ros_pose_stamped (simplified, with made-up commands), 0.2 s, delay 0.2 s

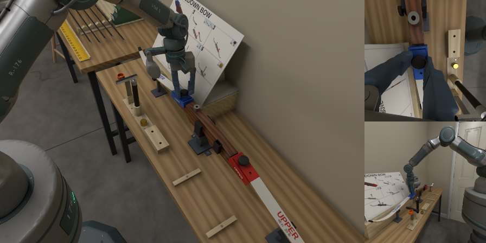R 564 323 167, 6 -20 -98, -100 5 -7, 30. Base. Camera 389 -381 843, 17 63 -76, 97 -23 3
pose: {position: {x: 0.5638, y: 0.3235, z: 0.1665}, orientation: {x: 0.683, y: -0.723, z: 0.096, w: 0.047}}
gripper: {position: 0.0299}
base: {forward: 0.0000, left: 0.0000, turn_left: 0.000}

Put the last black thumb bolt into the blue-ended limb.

pose: {position: {x: 0.5710, y: 0.3364, z: 0.1637}, orientation: {x: 0.265, y: -0.959, z: 0.099, w: -0.007}}
gripper: {position: 0.0001}
base: {forward: 0.0003, left: -0.0002, turn_left: 0.000}
